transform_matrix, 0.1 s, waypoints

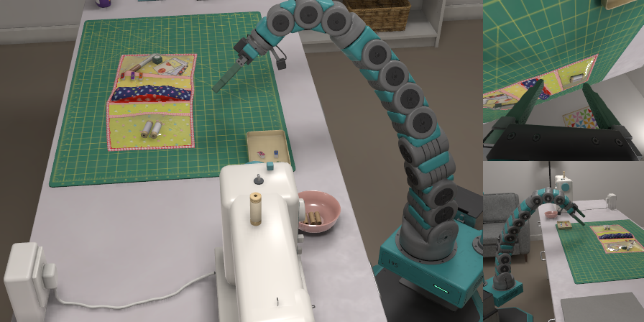R 384 -507 1003, 58 -41 -71, 79 49 36, 80. Camera 1549 587 1975, -59 -52 -61, -65 76 -2
matrix: -0.198 0.794 0.575 0.384 0.773 0.487 -0.406 -0.507 -0.603 0.364 -0.710 1.003; gripper: 0.080

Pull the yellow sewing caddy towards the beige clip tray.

matrix: -0.200 0.794 0.574 0.384 0.766 0.492 -0.415 -0.510 -0.611 0.356 -0.707 1.007
